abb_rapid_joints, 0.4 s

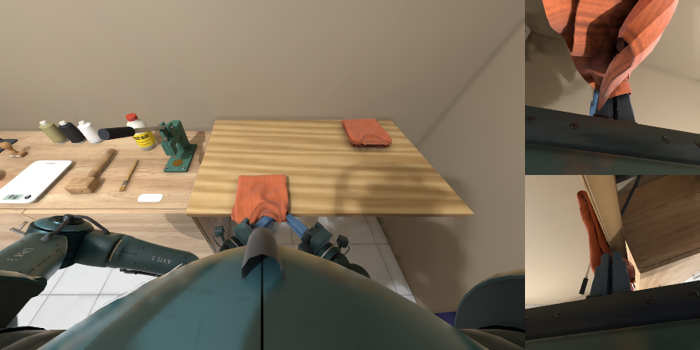R joints -26 29 -26 121 -137 1 -116, 354 -83 794, 80 58 -13, -17 0 -99, 3. L joints 46 36 -112 114 -67 -53 -154, 357 -26 804, 71 -71 -7, 8 -1 100, 2. Torso joints 353. Base. Head 0 49. Camera 107 0 1278, 66 0 -75, 0 -100 0
T_ROB_R: MoveAbsJ [-26.5,29.3,-25.8,120.6,-137.0,1.4,-115.6], vmax, fine, tool0;
T_ROB_R: g_MoveTo 3.1;
T_ROB_L: MoveAbsJ [45.9,35.6,-111.6,114.1,-67.4,-53.5,-154.1], vmax, fine, tool0;
T_ROB_L: g_MoveTo 2.3;
Set_torso [353.1];
Set_base [0.0,0.0,0.0];
Set_head [-0.1,48.7];

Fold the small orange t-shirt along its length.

T_ROB_R: MoveAbsJ [-26.3,29.5,-26.0,120.4,-136.9,1.2,-115.5], vmax, fine, tool0;
T_ROB_R: g_MoveTo 0.0;
T_ROB_L: MoveAbsJ [45.7,36.0,-111.7,114.0,-68.1,-53.4,-153.6], vmax, fine, tool0;
T_ROB_L: g_MoveTo 3.1;
Set_base [0.2,0.0,0.0];
